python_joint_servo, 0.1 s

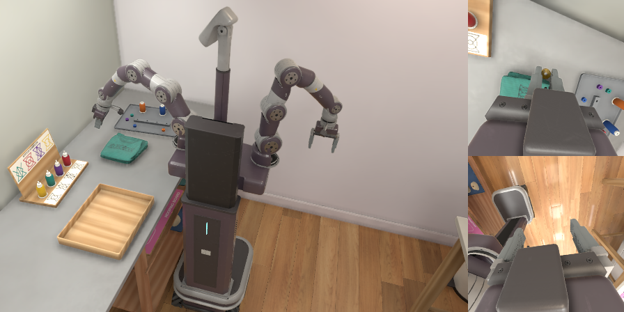R joints 65 1 0 131 0 48 -65, 169 -426 280, 0 0 -100, 0 -100 0, 94. L joints 77 33 26 78 -8 21 27, 173 711 142, 3 37 -93, 99 10 8, 19. Torso joints 697. Base. Camera -1284 -294 1316, 76 14 -63, 24 -97 7
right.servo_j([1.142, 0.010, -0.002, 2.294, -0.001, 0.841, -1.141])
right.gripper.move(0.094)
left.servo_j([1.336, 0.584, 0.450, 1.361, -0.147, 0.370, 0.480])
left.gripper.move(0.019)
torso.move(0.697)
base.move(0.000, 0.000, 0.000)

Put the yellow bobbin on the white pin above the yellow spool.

left.servo_j([1.450, 0.558, 0.459, 1.400, -0.095, 0.344, 0.355])
left.gripper.move(0.013)
